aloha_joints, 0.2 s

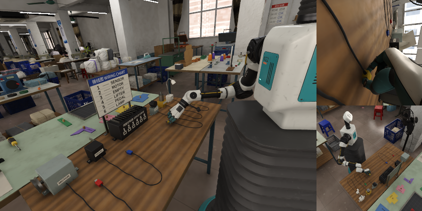R joints -11 40 107 63 -44 -85, 438 -348 13, 59 -19 -78, 31 95 0, 6, tips 15 32 124, 15 61 125, 6 44 69, -9 40 60, -21 40 55. Torso joints 386. Base. Camera 331 511 563, 19 -88 -43, -98 -17 -9
[-0.197, 0.693, 1.861, 1.107, -0.774, -1.488, 0.06, 0.015, 0.032, 0.124, 0.015, 0.061, 0.125, 0.006, 0.044, 0.069, -0.009, 0.040, 0.060, -0.021, 0.040, 0.055, 0.386, 0.000, 0.000, 0.000]

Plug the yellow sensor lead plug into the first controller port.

[-0.212, 0.732, 1.904, 1.100, -0.771, -1.433, 0.00, 0.017, 0.049, 0.117, 0.018, 0.044, 0.118, 0.006, 0.044, 0.066, -0.009, 0.040, 0.057, -0.021, 0.041, 0.053, 0.386, 0.000, 0.000, 0.000]
